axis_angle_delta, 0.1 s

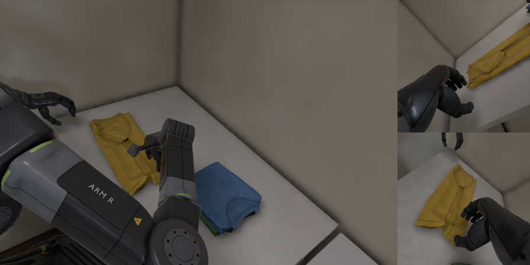R 346 -243 88, 2 3 -100, 46 89 4, 45, tips 15 17 124, 21 77 125, 4 77 125, -13 77 122, -27 79 110. L 331 170 74, 36 -15 -92, -86 34 -39, 42, tips 15 -18 124, 21 -75 126, 4 -76 125, -12 -76 122, -28 -78 110. Base. Camera -78 -619 682, 68 37 -64, 54 -84 8

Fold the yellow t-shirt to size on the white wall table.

right position: 0.2 0.2 0.0; gripper: 4.5; thumb: 0.0 -0.1 0.0; index: 0.0 0.0 0.0; middle: 0.0 0.0 0.0; ring: 0.0 0.0 0.0; little: 0.0 0.0 0.0
left position: 0.0 0.0 0.0; rotation: -0.75 0.66 0.00 0.1; gripper: 4.3; thumb: 0.0 0.0 0.0; index: 0.0 -0.1 0.0; middle: 0.0 0.0 0.0; ring: 0.0 0.0 0.0; little: 0.0 0.0 0.0
base: 0.0 0.0 0.0
